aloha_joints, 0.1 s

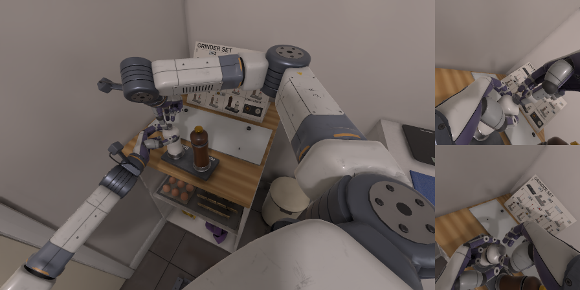R joints 94 38 -90 105 59 -104 107, 575 -190 1043, 0 0 -100, 72 -69 0, 28, tips 15 25 124, 23 68 126, 6 68 126, -10 40 66, -21 39 59. L joints 46 14 -67 86 7 -11 127, 577 -187 995, -3 -100 -9, -100 4 -1, 45, tips 16 -14 124, 24 -72 126, 7 -76 125, -10 -43 56, -22 -42 51. Torso joints 706. Base. Head -37 47. Camera 113 -47 1418, 55 -41 -73, -60 -80 0
[0.811, 0.238, -1.177, 1.509, 0.118, -0.196, 2.215, 0.47, 0.016, -0.014, 0.124, 0.024, -0.072, 0.126, 0.007, -0.076, 0.125, -0.010, -0.043, 0.056, -0.022, -0.042, 0.051, 1.648, 0.660, -1.576, 1.841, 1.026, -1.815, 1.864, 0.29, 0.015, 0.025, 0.124, 0.023, 0.068, 0.126, 0.006, 0.068, 0.126, -0.010, 0.040, 0.066, -0.021, 0.039, 0.059, 0.706, 0.000, 0.000, 0.000, -0.645, 0.820]

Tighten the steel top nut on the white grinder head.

[0.813, 0.237, -1.183, 1.501, 0.123, -0.198, 2.217, 0.31, 0.018, -0.044, 0.117, 0.022, -0.060, 0.123, 0.007, -0.059, 0.120, -0.010, -0.042, 0.056, -0.022, -0.042, 0.051, 1.660, 0.808, -1.583, 1.937, 1.016, -1.512, 1.451, 0.33, 0.015, 0.023, 0.124, 0.023, 0.069, 0.126, 0.006, 0.070, 0.126, -0.010, 0.040, 0.066, -0.021, 0.039, 0.059, 0.706, 0.000, 0.000, 0.000, -0.645, 0.820]
